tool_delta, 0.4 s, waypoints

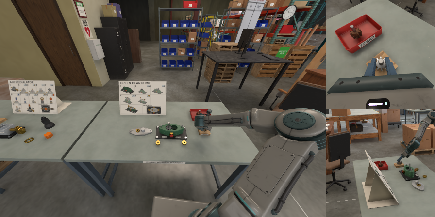R 310 587 568, 43 71 55, 80 -2 -60, 26. Camera 650, 0 60 80, 100 0 0

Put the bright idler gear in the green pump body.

R503500497500500500481
